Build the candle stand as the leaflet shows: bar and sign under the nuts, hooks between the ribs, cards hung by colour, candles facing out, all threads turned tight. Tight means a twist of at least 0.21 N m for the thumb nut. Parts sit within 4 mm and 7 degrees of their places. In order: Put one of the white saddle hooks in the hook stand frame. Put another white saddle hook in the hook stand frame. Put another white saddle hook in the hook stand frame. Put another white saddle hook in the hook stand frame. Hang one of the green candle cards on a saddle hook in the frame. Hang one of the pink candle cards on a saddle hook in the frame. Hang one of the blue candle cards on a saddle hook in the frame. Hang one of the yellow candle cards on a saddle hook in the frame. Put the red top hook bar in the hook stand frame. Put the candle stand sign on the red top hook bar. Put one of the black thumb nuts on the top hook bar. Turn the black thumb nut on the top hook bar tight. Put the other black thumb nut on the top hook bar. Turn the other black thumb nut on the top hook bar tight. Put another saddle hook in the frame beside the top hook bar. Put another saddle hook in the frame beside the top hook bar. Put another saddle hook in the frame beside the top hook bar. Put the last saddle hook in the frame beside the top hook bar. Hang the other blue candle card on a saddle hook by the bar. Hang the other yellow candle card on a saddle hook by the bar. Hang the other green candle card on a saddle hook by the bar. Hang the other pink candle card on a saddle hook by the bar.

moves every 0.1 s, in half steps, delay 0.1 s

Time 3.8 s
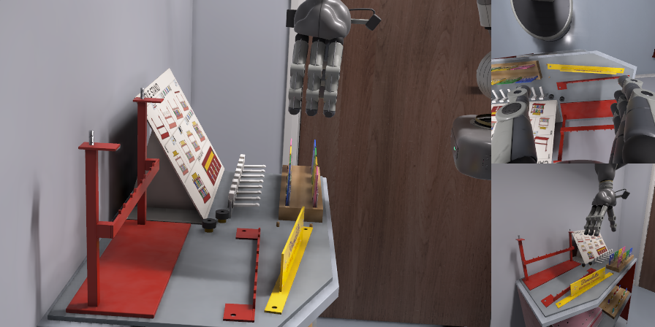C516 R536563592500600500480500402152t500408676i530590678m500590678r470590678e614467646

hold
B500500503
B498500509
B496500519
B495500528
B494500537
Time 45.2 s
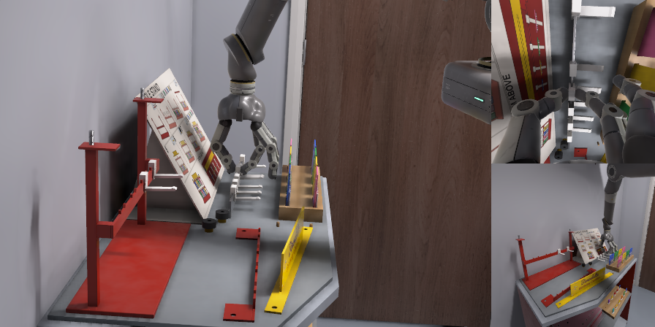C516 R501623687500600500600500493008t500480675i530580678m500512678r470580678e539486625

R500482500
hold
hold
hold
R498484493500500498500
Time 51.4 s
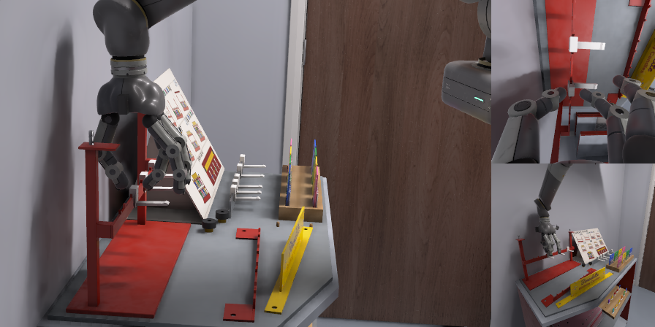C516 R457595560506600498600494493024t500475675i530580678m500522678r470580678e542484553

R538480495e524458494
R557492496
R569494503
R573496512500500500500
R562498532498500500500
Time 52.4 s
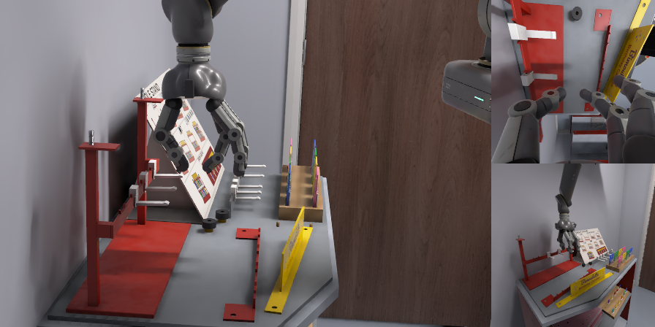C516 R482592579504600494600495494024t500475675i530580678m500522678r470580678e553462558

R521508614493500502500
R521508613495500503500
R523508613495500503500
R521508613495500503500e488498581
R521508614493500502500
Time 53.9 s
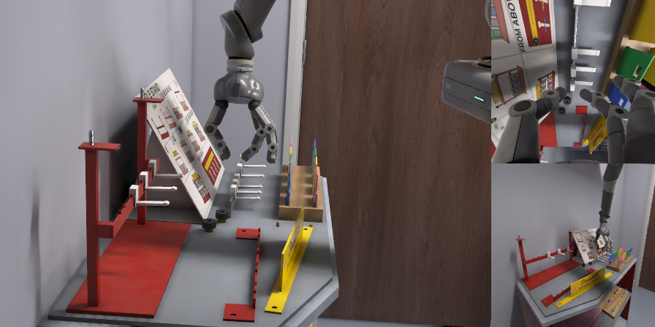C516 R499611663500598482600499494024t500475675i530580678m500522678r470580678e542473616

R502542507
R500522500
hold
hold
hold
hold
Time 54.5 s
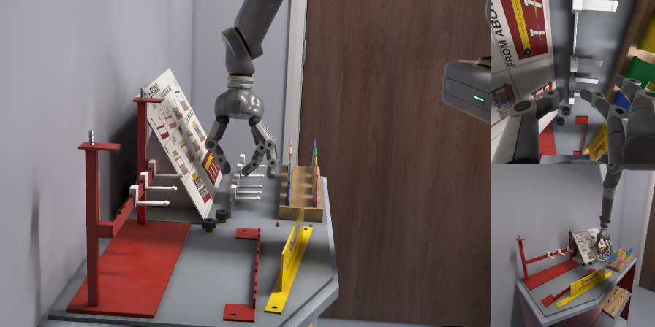C516 R499618665499598483600500493024t500475675i530580678m500522678r470580678e540480620

R502514500
R502530500
R502536500500500502500
R500530500
R502518500
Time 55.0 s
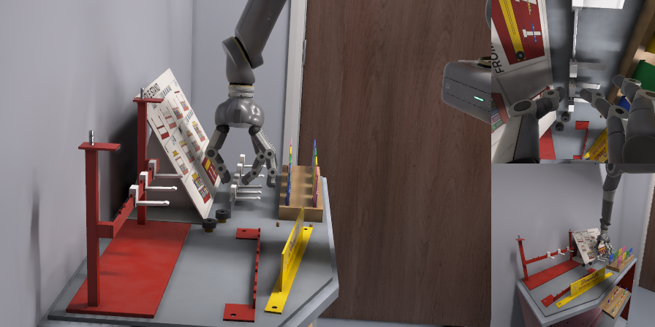C516 R500624665499598482600500494024t500475675i530580678m500522678r470580678e539483621

R500504500500500500500
hold
hold
Rt500506500m500495501
hold
Rm500494501
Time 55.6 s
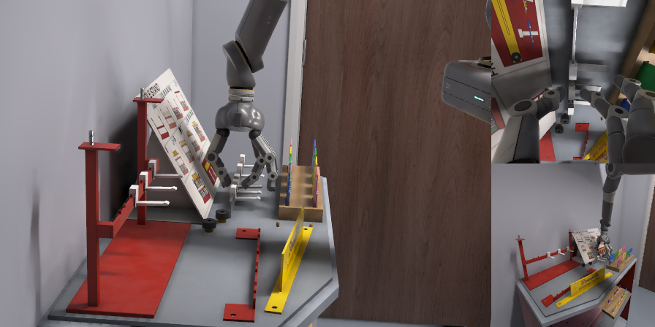C516 R500626665499598482600500494020t500477675i530580678m500521678r470580678e538485622

Rm500493499
Rt500503500
Rt500504501
Rt500505501
Rm500498500
Rt500505499m500497500
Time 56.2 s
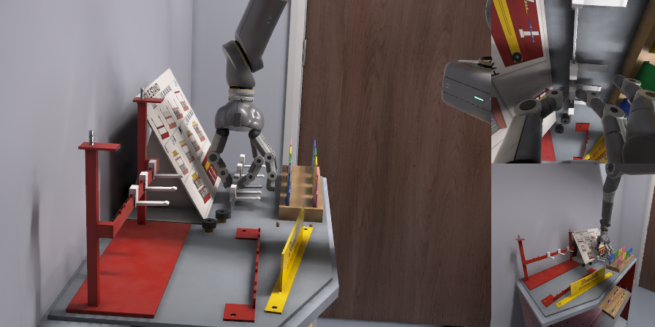C516 R500625665498598482600500494009t500482677i530580678m500514678r470580678e538485622

R502502500t500504498m500496500
Rt500503496m500495499
Rt500501496m500494498
R502498500t500500496m500493497
R500486500t500502496
R500472500
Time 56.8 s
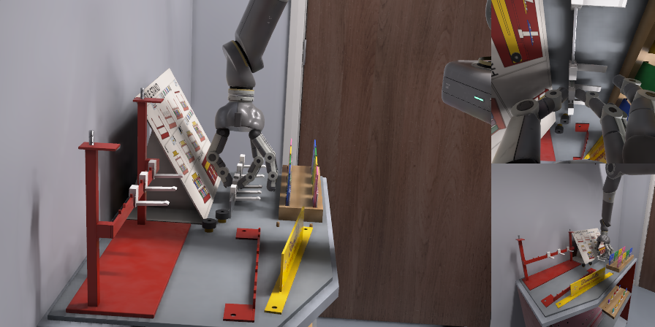C516 R500625665499598482600500493009t500480674i530580678m500512678r470580678e538485622

R500464500
R500468500
R498482500
R498494500
hold
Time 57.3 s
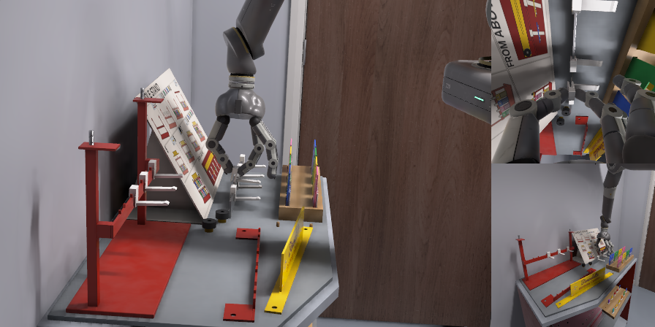C516 R500618665498598482600500493008t500480673i530580678m500511678r470580678e540480620

hold
R500484492500500498500
R496466483499498496500
R489446462500498494500e508466467
R485434445500498494500
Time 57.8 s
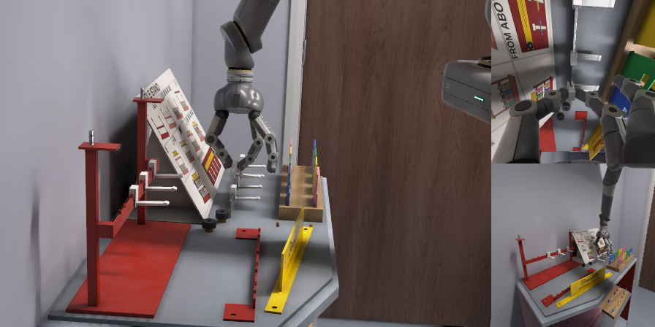C516 R499613662501598482600498494008t500480673i530580678m500511678r470580678e540478618

R483436421500498494500
R480446406500498494500
R479466396
R480480390
R483488388
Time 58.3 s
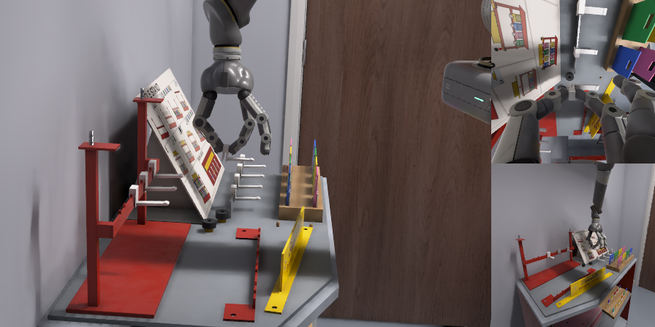C516 R494599638505598482600494495008t500480673i530580678m500511678r470580678e543466601

R483488388
R483490388
R481488388
R483488388
R483488388
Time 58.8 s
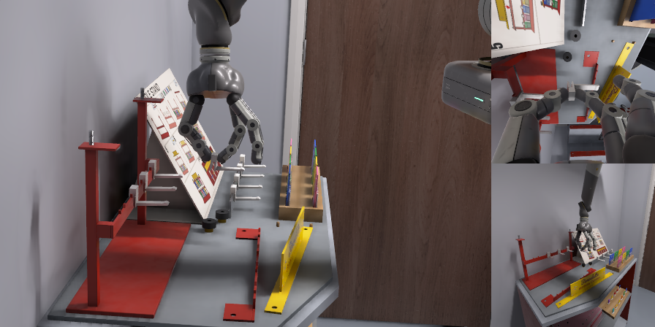C516 R489596607505598482600494495008t500480673i530580678m500511678r470580678e547461583

R481488388e515494450
R480488390
R482488390
R483488388
R483488388
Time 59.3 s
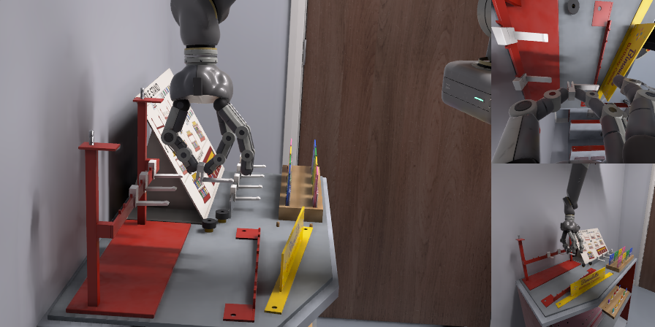C516 R484593576505598482600494495008t500480673i530580678m500511678r470580678e551460567

R482490392
R476490399
R468492407
R451494424
R435498438
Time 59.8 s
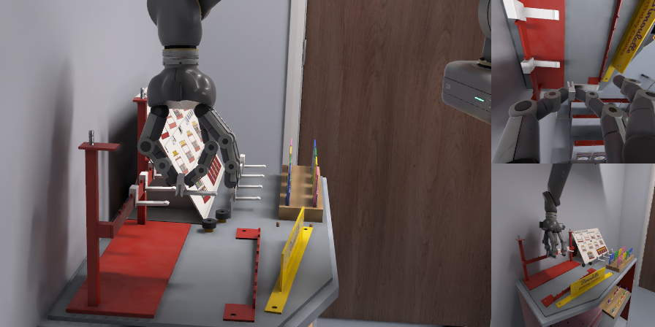C516 R477590548505598482600494495008t500480673i530580678m500511678r470580678e554464554

R423500460
R421502476
R435502490
R454502495
R478500499
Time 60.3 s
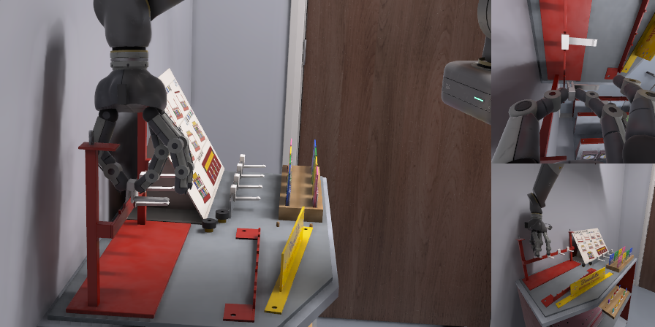C516 R459590539506598483600493496008t500480673i530580678m500511678r470580678e544480552

hold
hold
hold
hold
hold
hold
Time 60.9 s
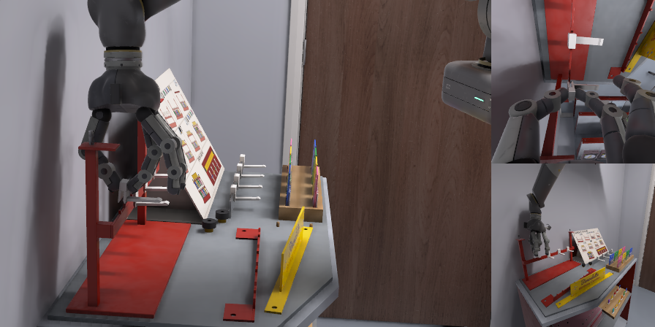C516 R456590539505598482600494495008t500480673i530580678m500511678r470580678e543482552

R497512503497498497500
R495522505493498494500
R495528505495498495500
R498524501
R500526498
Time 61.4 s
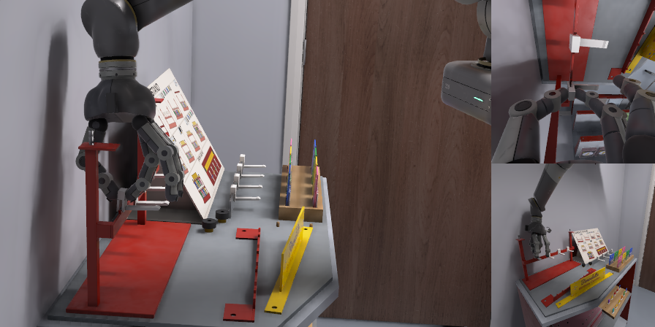C516 R455595540509597479600491497008t500480673i530580678m500511678r470580678e540486555

R500524498
R500516502
hold
hold
R500500500
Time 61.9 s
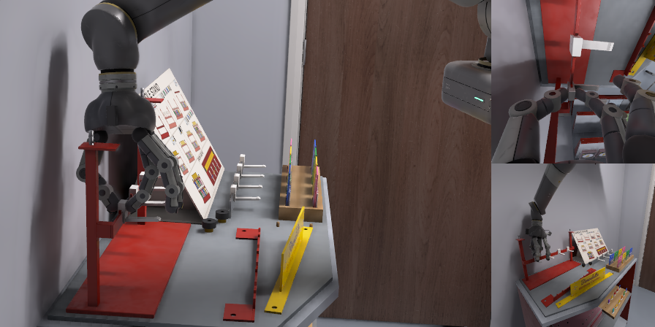C516 R456599539509597479600491497008t500480673i530580678m500511678r470580678e539489555

hold
Rt500492505m500505499
hold
Rt500491504m500505499
Rt500496501m500507500
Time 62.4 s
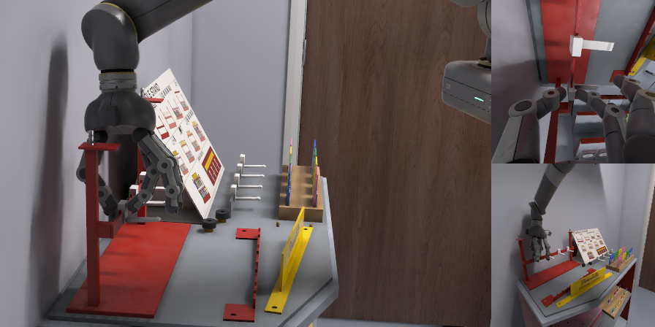C516 R456599539508597479600491497017t500474677i530580678m500515677r470580678e539489555

Rt500501499m500507501
Rt500503499
hold
hold
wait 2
R500482500t500503499i500544479m500498500r500544479
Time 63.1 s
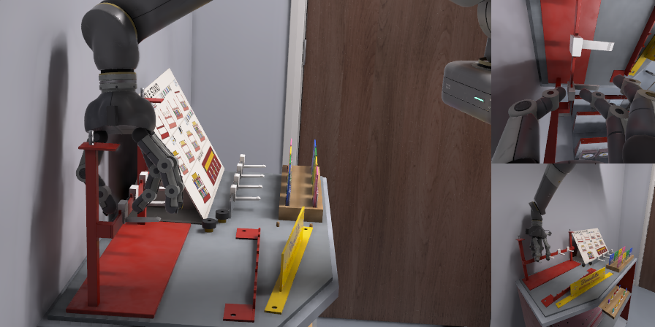C516 R456599539508597479600491497024t500474676i530580678m500522678r470580678e539489555

R502466499t500508497i500540482m500490497r500540482
R513462499t500502499i500536481m500499500r500536481
R525470500t500508498i500509494m500491497r500509494
R544482499t500500501i500506496m500502502r500506496
R565492498t500502500i500500499m500496499r500500499
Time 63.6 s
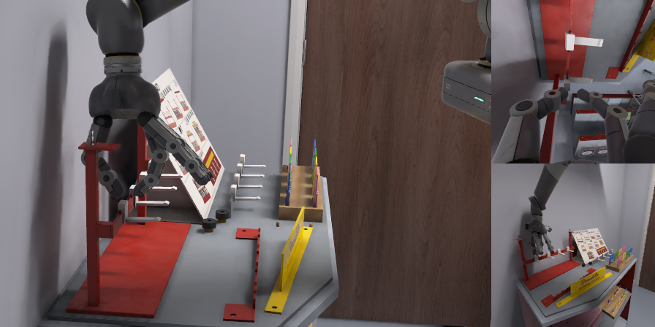C516 R458592539508597479600491497015t500479675i530623659m500517677r470623659e542482554

R577494505t500497501i500502498m500504502r500502498e543434492
R580494520t500499501e541436500
R568498542502500499500i500503497r500503497e533448508
R554502563504500499500i500505496
R546504586504500501500r500505496
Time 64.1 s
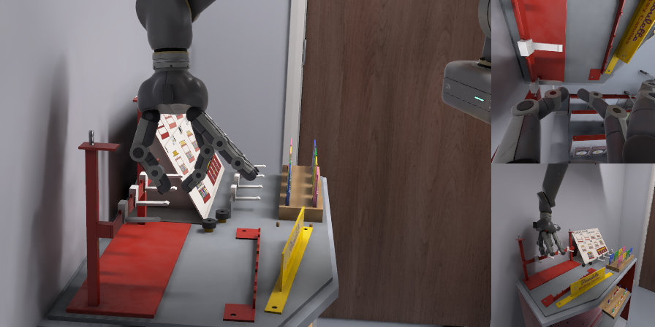C516 R478590544507598479600492497016t500479676i530621660m500518678r470621660e553466553

R545504600504502501500i500504496
R545504608506502501500i500501499
R544504612506500501500r500501499
R545504610506500501500
R546504611506502500500
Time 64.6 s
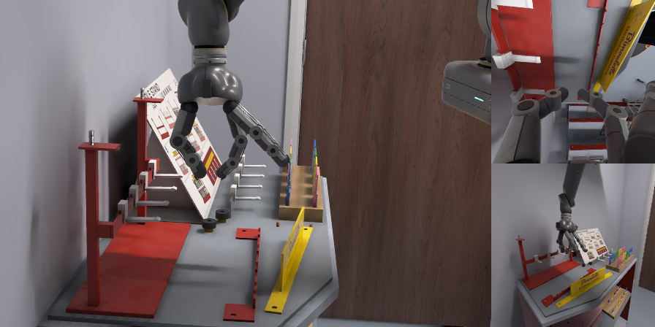C516 R490592571505598483600494496016t500479676i530625657m500518678r470625657e556456563

R546504611506502500500
R546506611506500501500
R545504608506500501500
R546504611506500501500e501486554
R546504611506500501500
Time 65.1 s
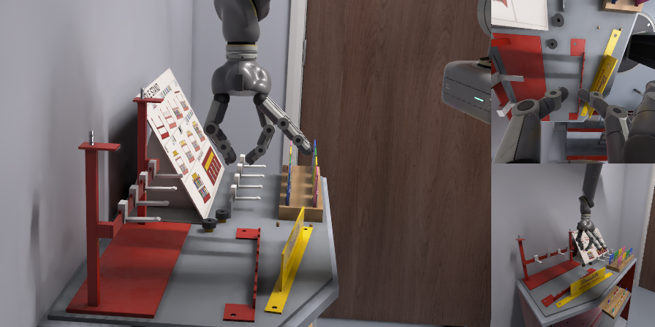C516 R503593602503599488600496495016t500479676i530625657m500518678r470625657e557451575

R546504611506502501500
R545506610506502501500
R545506610505500503500
R546508611
R549510607504502501500
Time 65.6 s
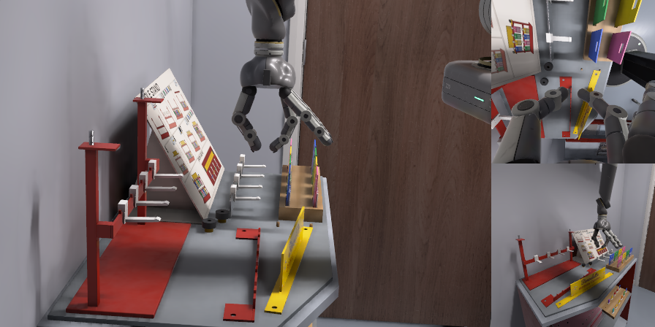C516 R514594630501600492600498494016t500479676i530625657m500518678r470625657e557449591

R547514600
R544518589
R534522570502500500500
R525528549
R514532526
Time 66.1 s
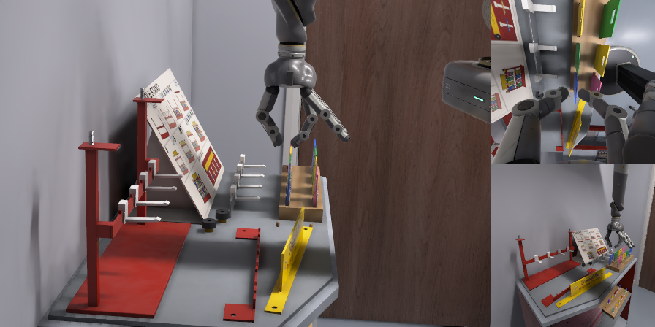C516 R528599659500600494600500494016t500479676i530625657m500518678r470625657e555453608

R506534510e490518524
R501522502
hold
hold
hold
